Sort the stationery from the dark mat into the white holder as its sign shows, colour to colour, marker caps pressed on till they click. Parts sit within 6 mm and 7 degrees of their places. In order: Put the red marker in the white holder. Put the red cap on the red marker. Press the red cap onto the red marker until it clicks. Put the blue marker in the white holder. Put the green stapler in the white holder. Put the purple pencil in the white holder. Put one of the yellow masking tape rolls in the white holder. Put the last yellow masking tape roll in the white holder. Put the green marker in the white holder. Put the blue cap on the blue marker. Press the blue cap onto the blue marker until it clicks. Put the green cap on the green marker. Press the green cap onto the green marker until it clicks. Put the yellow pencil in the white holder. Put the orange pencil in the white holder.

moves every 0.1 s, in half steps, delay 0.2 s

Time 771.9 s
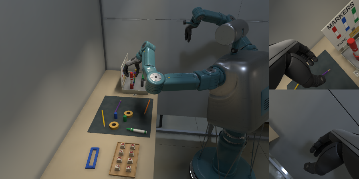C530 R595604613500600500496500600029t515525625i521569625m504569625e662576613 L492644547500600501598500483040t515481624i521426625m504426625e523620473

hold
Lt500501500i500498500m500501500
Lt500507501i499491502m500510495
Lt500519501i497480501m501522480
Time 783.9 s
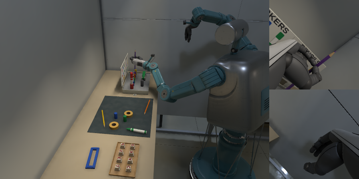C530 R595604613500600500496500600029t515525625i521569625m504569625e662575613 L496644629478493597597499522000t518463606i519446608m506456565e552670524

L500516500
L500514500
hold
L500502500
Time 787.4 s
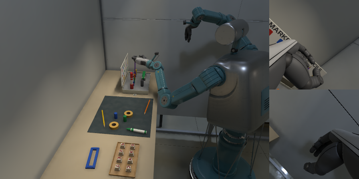C530 R595604613500600500496500600029t515525625i521569625m504569625e662575613 L501631614478495597597499522007t518469606i518437608m506456574e548672515

L431418498e457436515
L421430501e461436514
L418444504e470440511
L425460503503500500500e477448510
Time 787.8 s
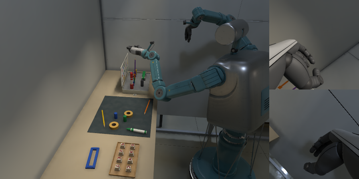C530 R595604613500600500496500600029t515525625i521569625m504569625e662575613 L489612613478494597597499522007t518469606i518437608m506456574e539658518

L453478502e487468506
L483494502500500500500e497490503
hold
hold
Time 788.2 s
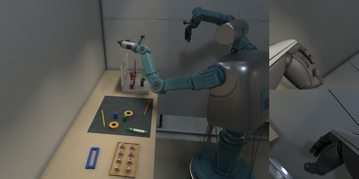C530 R595604613500600500496500600029t515525625i521569625m504569625e662575613 L476605614478493597598498522007t518469606i518437608m506456574e536651520

hold
hold
L500502500
hold
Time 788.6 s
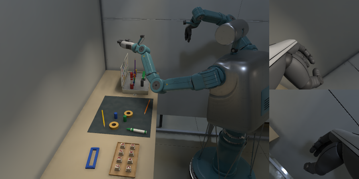C530 R595604613500600500496500600029t515525625i521569625m504569625e662575613 L476605614478494597598498522007t518469606i518437608m506456574e536651520

L500502500
hold
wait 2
B500502503
B499508510
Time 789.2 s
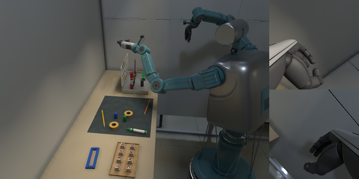C530 R595604613500600500496500600029t515525625i521569625m504569625e662575613 L476605614478494597598498522007t518469606i518437608m506456574e536651520

B497515521
B495523533
L497500497 B494530544
B492537553
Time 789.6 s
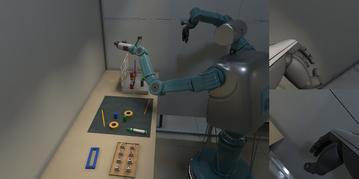C530 R584604604500600500489500599029t515525625i521569625m504569625e651575608 L466605598472494596596499528007t518469606i518437608m506456574e531651507

B491542560
B490546566
B488550572
B487552575
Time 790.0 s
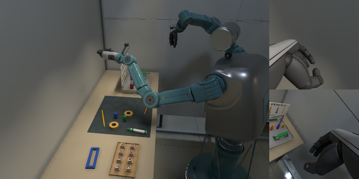C530 R555604573500600500472500596029t515525625i521569625m504569625e620575589 L440605546455494589589498545007t518469606i518437608m506456574e521651469

B487553576
B488552576
B488551575
B488549571
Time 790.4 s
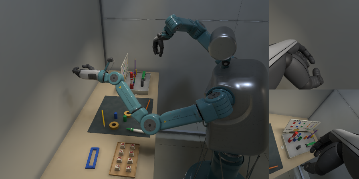C530 R527604527500600500450500587029t515525625i521569625m504569625e587575557 L422605473436494576577498564007t518469606i518437608m506456574e518651417

B489545566
B491540559
B493535551
B494529541
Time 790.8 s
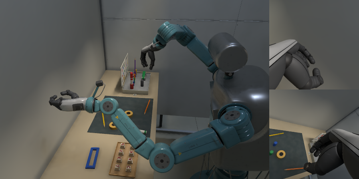C530 R513604481500600500433500575029t515525625i521569625m504569625e564575524 L420605407421494562562498579007t518469606i518437608m506456574e526651372

B496522531
B497514520
B499506509
hold
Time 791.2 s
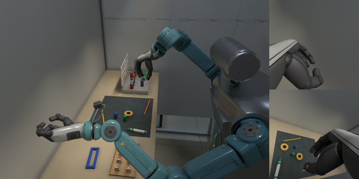C530 R509604457500600500426500567029t515525625i521569625m504569625e556575505 L424605374415494553553498585007t518469606i518437608m506456574e533651351

hold
hold
hold
hold
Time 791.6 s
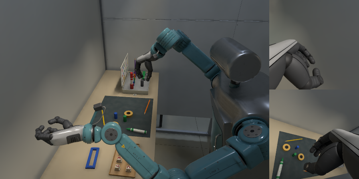C530 R509604458500600500426500567029t515525625i521569625m504569625e556575505 L424605375415494553553499585007t518469606i518437608m506456574e533651351

hold
R480532507t500499500m500501500e504498507
R458564516500498500500t500493500i500506500m500507500e498508515
R448584523500496500500t500488500i500512500m500512500e486526521
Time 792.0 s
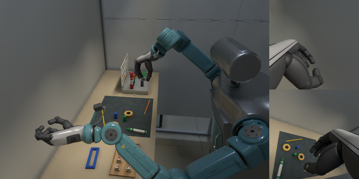C530 R506608459500600500426499567030t515524625i521570625m504569625e556575506 L424605375415494553553498585007t518469606i518437608m506456574e533651351

R445588523t500484500i500516500m500516500e476540519
R445588523500496500500t500484500i500515500m500515500e474546516
R446588521e475548514
R446590521500498500500e474552510
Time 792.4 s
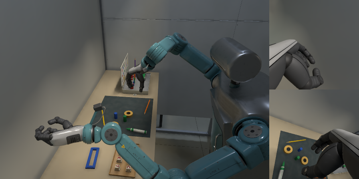C530 R496624463500600500424500565062t515509625i521586626m504585626e552582509 L424605375415494553553498585007t518469606i518437608m506456574e533651351

R446590521500496500500e478548509
R446588521
R446588521499496501500
R448590520
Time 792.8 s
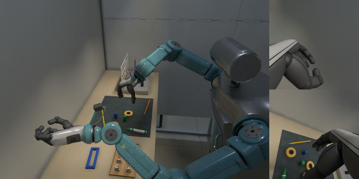C530 R484643467501600500423500564072t515503625i521590626m504590625e547593510 L424605375415494553553498585007t518469606i518437608m506456574e533651351

R449592521
R449590519501496501500e484548488
R451590520
R458584516499496501500
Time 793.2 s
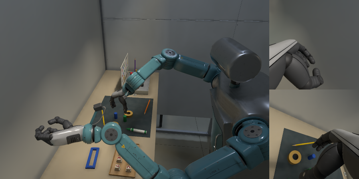C530 R473663471501600500421500562072t515503625i521590626m504590625e543605509 L424605375415494553553498585007t518469606i518437608m506456574e533651351

R468576512
R483546508
R494516503501500501500
hold
